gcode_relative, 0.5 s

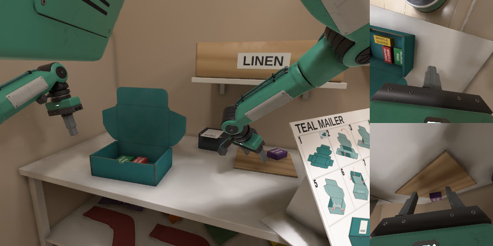R 597 -488 53, 39 -55 -74, 82 57 1, 69. L 603 180 133, 3 -21 -98, 27 94 -20, 0. Base. Camera -162 -215 377, 97 -1 -26, -1 -100 2

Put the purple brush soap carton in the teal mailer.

T1 G91 G1 X48.5 Y-70.8 Z-12.0 A0.1 B0.2 C-0.5 S68.8
T2 G91 G1 X0.0 Y0.0 Z0.0 A0.0 B0.0 C0.0 S1.7
